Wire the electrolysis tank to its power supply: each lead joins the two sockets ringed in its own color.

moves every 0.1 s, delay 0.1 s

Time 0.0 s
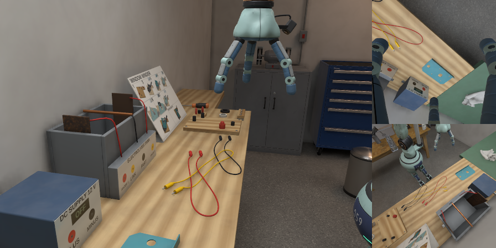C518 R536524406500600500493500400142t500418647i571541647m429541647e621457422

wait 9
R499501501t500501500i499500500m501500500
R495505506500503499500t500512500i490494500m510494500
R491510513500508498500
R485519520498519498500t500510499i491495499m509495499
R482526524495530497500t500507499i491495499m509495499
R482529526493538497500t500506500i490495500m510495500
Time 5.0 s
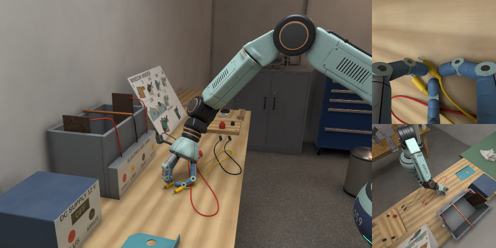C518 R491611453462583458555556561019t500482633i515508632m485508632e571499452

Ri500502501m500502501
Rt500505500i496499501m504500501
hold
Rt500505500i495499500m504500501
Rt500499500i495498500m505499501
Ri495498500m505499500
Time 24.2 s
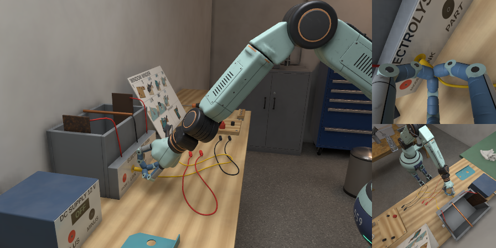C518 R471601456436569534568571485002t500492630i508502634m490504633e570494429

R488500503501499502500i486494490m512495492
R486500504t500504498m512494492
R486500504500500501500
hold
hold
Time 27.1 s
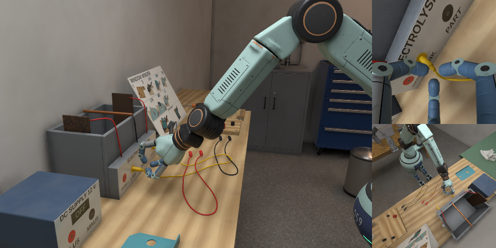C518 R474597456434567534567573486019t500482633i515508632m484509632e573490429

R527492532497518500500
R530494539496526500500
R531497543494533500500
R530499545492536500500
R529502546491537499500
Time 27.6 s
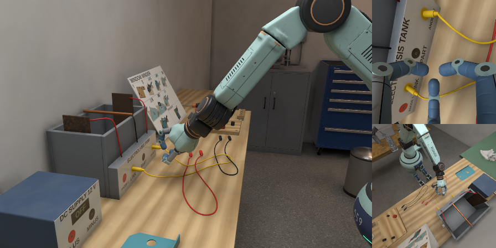C518 R489593474451569553555572457019t500482633i515508632m484509632e577485432

R528505547489537499500
R526508546488535499500
R522511541490529499500
R517514534492521499500
R511514522496512499500
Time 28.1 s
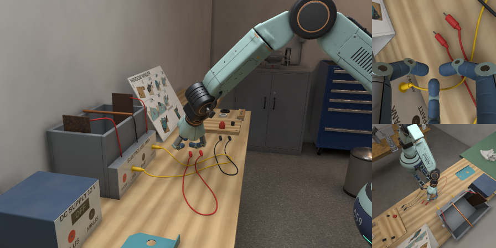C518 R503596496486580558519560422019t500482633i515508632m484509632e575490442

R505511512499505499500
R501505504
hold
hold
R501510504500501500500
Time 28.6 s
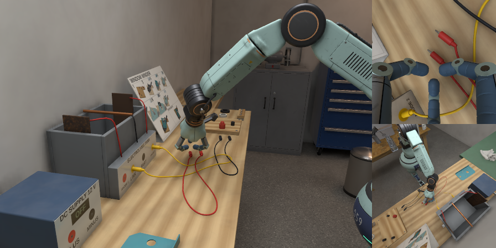C518 R508601504496583555507556417019t500482633i515508632m484509632e573494446

R502519507
R501522508
R501519506
R500514503
R500510500
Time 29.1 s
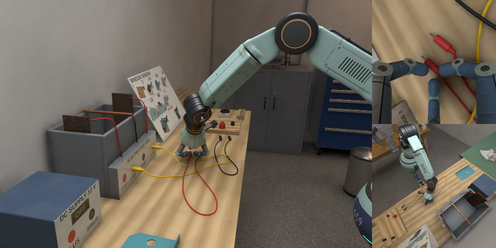C518 R508608507496583555506556417019t500482633i515508632m484509632e571499448

R500506500i501501500
R500505500
Rt500505500i497500501m504499500
R500504501501500500500m504499501
Rt500502500m504499501
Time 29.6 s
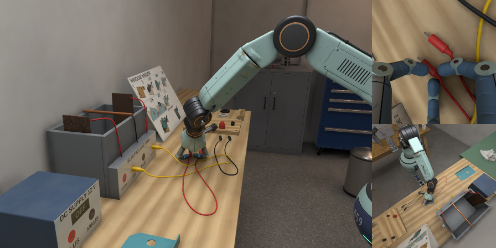C518 R508611507496583555506555417017t500484633i515506631m485508632e570500449

Rt500499500i496500501m504498500
Ri496500501m505498500
Rt500499500i495500501m505498500
Ri495500500m500501500
Rt500502499i497501498m503499498
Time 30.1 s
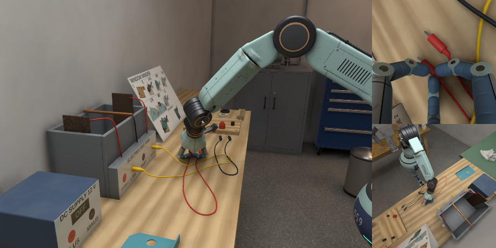C518 R508611507496583556506556417011t500484633i512504633m490505633e570500448

Rt500505498i494499496m505498496
hold
Rt500503499
Rm505498497
hold
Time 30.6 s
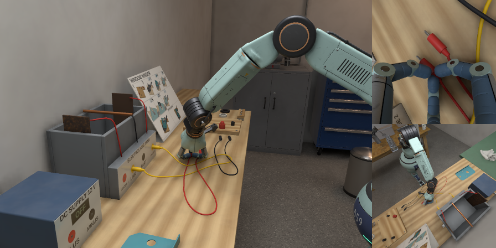C518 R508611507496583556506556418007t500487630i511504632m490505632e570500448

hold
hold
R500499501
R500494501
R500488500t500502500m506498496
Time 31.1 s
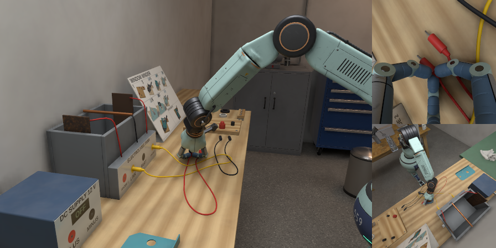C518 R508611507496583556506556418007t500487630i511504632m491504632e570500448

R500484500m506498497
R500483500i494498497
R500485500
R500490500
hold
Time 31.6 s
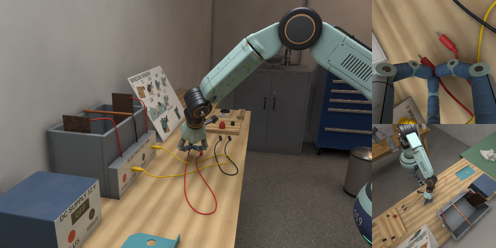C518 R508603508496583556506556418005t500489630i510504633m491504633e572495447

hold
hold
R499494496500499501500
R498487491500498501500
R496482480501493501500
R494481470502488500500
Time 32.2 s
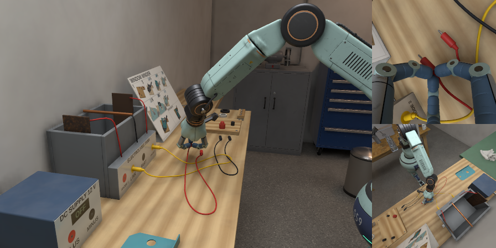C518 R508600506494583556507556418005t500489630i510504633m491504633e574493446

R490482462502483499500t500501500
R488486458502479498500m506498496
R486490456503476498500
R485493455503475498500t500501500i493498495m507497495
R484496455503474498500t500502500i492497495m508497495
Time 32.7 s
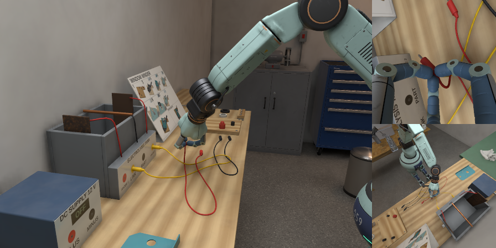C518 R503592488479581555531559425005t500489630i510504633m491504633e580483436

R484498456503474498500i491497494m508497494
R483500456503474498500t500502499
R481502457503474499500t500502499m509496494
R480505459503475499500
R478507459503476499500
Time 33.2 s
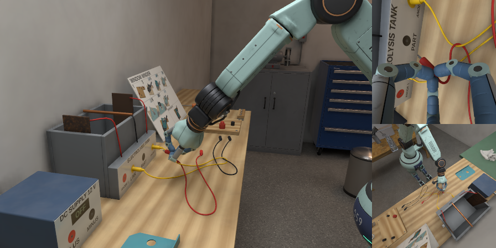C518 R491591461455579543566561456003t500491629i510503633m491503633e581480429

R476509461503479500500
R474512465502481501500
R474514474501485501500
R476515484501490501500
R482512493t500500501i492498495m508498495
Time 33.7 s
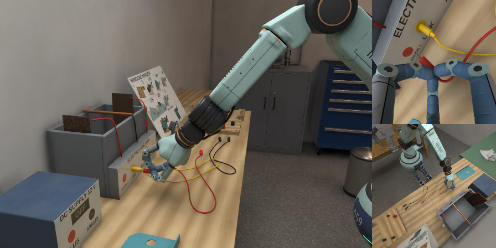C518 R478597442443577527577562487003t500491629i510503633m491502633e576487424

R489508498500498501500i492499496m507498496
R495503500i493499496m507499496
Rt500500501
hold
hold
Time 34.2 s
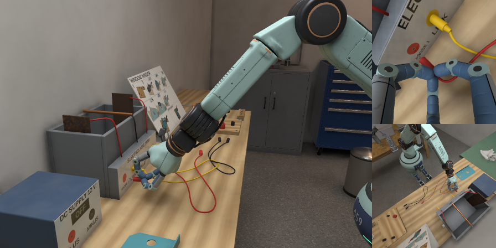C518 R472600440441577525577563491003t500491630i510503633m491503633e572491424

R497500502500502501500i492499496
R494500503500503502500
R494500502
R495499501m508498495
R495501501
